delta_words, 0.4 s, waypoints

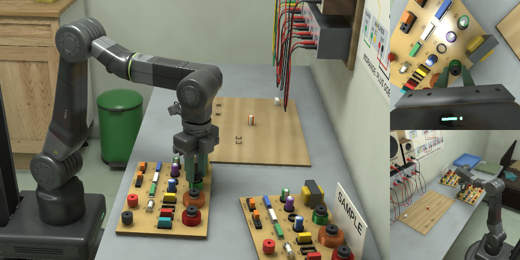R 9 685 1095, 0 100 0, 72 0 70, 31. Base. Camera 735, 0 46 89, 100 -1 0

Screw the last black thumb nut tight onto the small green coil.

R right 0 ccw 6 close 10 B500500500
